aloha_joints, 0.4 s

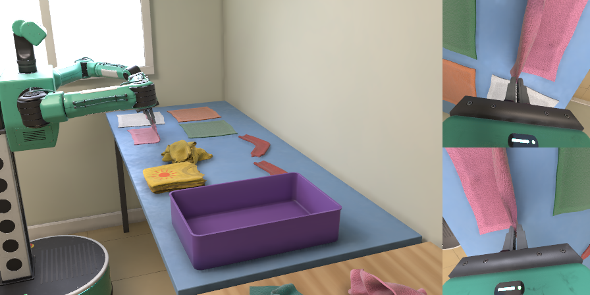R joints 95 9 -94 96 79 -86 -2, 567 76 100, 26 0 -97, 97 0 26, 4. L joints 90 58 -89 116 78 -84 -32, 569 279 100, 25 0 -97, -97 0 -25, 3. Torso joints 531. Base. Camera 187 -2062 740, 30 89 -34, 94 -33 -2
[1.577, 1.016, -1.545, 2.023, 1.365, -1.462, -0.552, 0.03, 1.655, 0.158, -1.636, 1.675, 1.380, -1.496, -0.036, 0.04, 0.531, 0.000, 0.000, 0.000]

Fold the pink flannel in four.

[1.517, 1.107, -1.568, 2.225, 1.141, -1.382, -0.410, 0.00, 1.652, 0.161, -1.702, 1.860, 1.198, -1.494, 0.168, 0.00, 0.531, 0.000, 0.000, 0.000]
